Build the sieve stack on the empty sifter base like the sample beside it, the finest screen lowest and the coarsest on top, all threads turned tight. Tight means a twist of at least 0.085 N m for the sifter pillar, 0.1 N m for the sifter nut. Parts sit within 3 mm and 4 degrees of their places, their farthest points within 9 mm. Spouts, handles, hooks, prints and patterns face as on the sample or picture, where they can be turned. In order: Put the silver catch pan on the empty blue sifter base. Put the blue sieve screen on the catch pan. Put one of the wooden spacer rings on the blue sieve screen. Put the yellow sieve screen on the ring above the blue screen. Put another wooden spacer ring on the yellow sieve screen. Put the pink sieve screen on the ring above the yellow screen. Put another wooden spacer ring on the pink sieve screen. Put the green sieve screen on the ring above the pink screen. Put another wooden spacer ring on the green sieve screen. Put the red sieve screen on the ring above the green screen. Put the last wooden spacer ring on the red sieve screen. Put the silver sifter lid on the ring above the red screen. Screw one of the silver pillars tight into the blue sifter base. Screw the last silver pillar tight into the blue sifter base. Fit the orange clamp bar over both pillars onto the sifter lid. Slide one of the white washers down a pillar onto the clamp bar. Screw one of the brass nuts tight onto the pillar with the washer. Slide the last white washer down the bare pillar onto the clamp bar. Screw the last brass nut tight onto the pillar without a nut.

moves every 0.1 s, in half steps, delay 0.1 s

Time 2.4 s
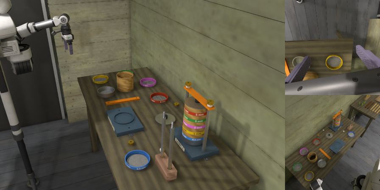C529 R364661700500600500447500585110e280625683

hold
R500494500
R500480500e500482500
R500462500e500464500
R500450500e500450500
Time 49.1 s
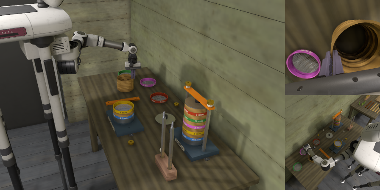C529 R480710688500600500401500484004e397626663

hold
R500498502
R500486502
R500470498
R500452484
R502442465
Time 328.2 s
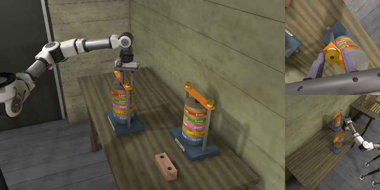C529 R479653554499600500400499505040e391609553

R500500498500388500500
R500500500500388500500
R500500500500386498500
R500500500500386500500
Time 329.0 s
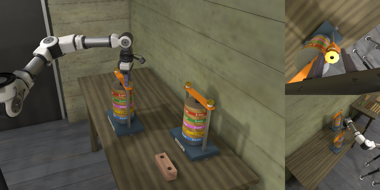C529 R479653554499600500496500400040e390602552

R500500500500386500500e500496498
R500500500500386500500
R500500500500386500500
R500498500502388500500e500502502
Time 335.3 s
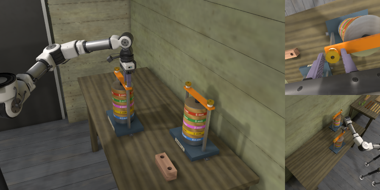C529 R479653554499600500457500590040e392612554

R500502500500388500500
R500500500500388500500
R500498500500386500500
R500500500500386500500
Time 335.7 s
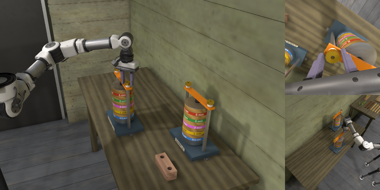C529 R479653554499600500406499534040e391609554

R500502500500386500500
R500500500500386500500
R500498500500386500500
R498500500500388500500
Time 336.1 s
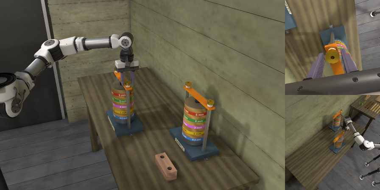C529 R479653554499600500410499457040e391606553

R500500500500388500500
R500500498500388500500
R500500500500386500500
R500500500502386500500
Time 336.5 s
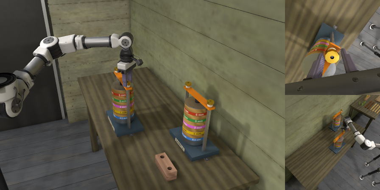C529 R479653554499600500466500406040e390602552

R500500500500386500500e497488497
R500500500500388500500e502504501
R500500500500386500500
R500500500500386500500
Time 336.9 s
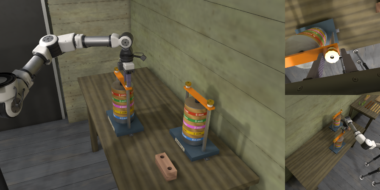C529 R479653554499600500542500409040e390600551

R500498500502386500500e498500500
R500500500502388500500
R500502500500388500500e500500500
R500500500500386500500e500506502
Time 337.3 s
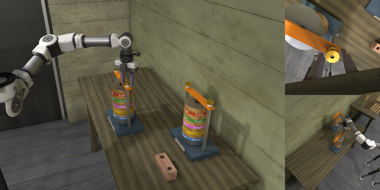C529 R479653554499600500594501466040e390600551

R500500500500386500500
R500500500500386500500
R500500500500388500500e500500500
R500500500500388500500e501510504
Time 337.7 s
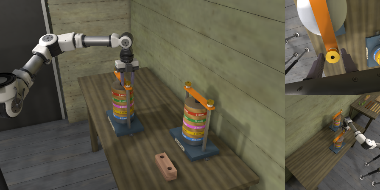C529 R479653554499600500590501543040e390599550

R500502500500410500500
R500500500500450500500
hold
hold
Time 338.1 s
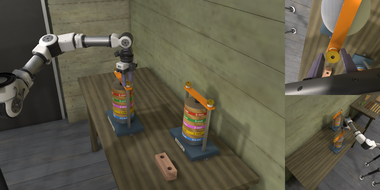C529 R479653554499600500558500581040e390599551

R500500502500502500460
hold
hold
hold
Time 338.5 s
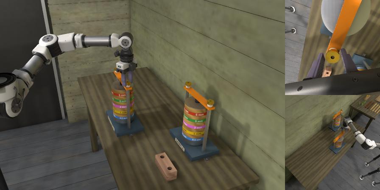C529 R479653554499600500559500581040e390599551

hold
hold
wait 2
R500500498500524500500
R500500498500568500500
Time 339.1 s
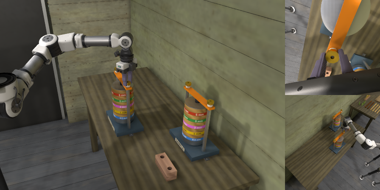C529 R479653554499600500559500581029e390599551

R500500498500602500500
R500500500500616500500
R500500500500620500500
R500500498500620500500
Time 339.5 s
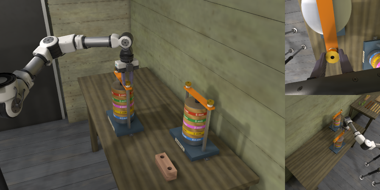C529 R479653554499600500594501535029e390602552

R500500498500620500500
R500500498500618500500
R500500500500618500500
R500500500500618500500
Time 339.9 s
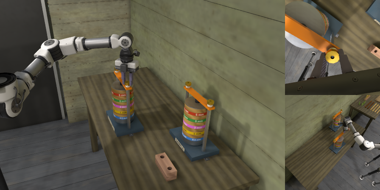C529 R479653554499600500589501455029e390606553

R500500500500620500500
R500500500500620500500
R500500500500618500500
R500500500500618500500
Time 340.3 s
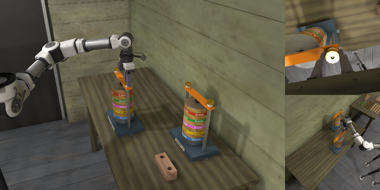C529 R479653554500600500527500404029e391609554

R500500500500618500500
R500500498500618500500
R500500498500618500500e500490498
R500500500500620500500
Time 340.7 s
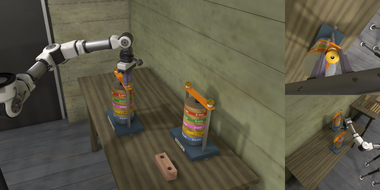C529 R479653554500600500449500414029e391612554

R498500500500620500500
R500500500500618502500
R500500500500618502500
R500500500500618500500e498492499
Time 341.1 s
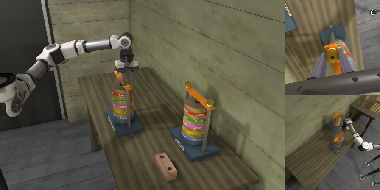C529 R479653554500600500402500480029e391612554

R500500500500620500500
R498500500500620500500
R500500500500602500500
R500500500500574500500
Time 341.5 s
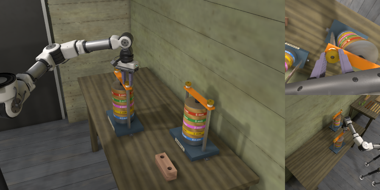C529 R479653554500600500419500558029e391612554

R500500500500552500500
R500500498500544500500
R498500499500534500500
R500500500500520500500
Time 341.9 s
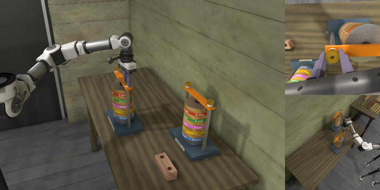C529 R479653554500600500449500586031e392613554

hold
R500500500
hold
R500500500500502500515
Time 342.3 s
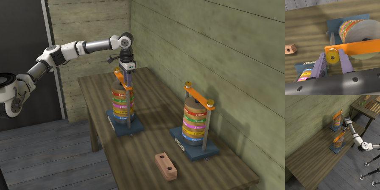C529 R479653554499600500456500590031e392613554

hold
hold
hold
hold
hold
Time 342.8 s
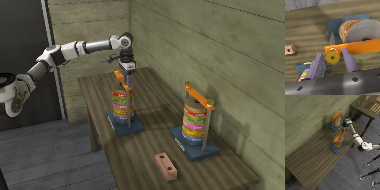C529 R479653554499600500457500590046e392613554

R500498500
R500486500
R500472500
R498458499
R491452498500500500540
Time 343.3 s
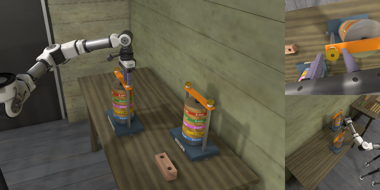C529 R479650554499600500457500590046e392612554

R475452491500500500540
R458456485500500500540
R440456479500500500540
R433460477500498500540
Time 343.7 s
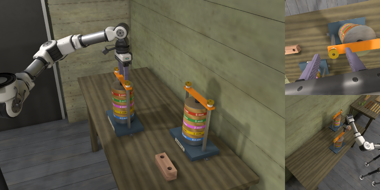C529 R474640552500600500457500590068e389607554

R442470479500500502534
R461480484500500502500
R482492492
R493496497
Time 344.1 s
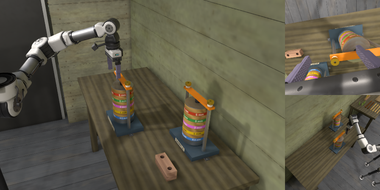C529 R463634548499600501456499590110e379604555

R498500500
hold
hold
hold
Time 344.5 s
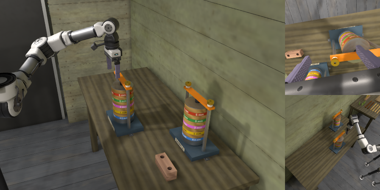C529 R463634548499600500456499590110e379604555

hold
hold
hold
hold
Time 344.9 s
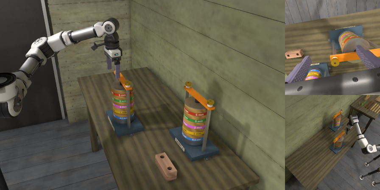C529 R463634548499600500456499590110e379604555

hold
hold
hold
hold
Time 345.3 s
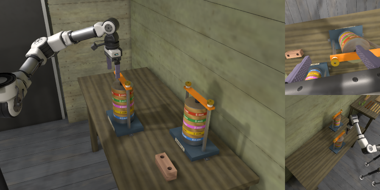C529 R463634548499600500456499590110e379604555

done
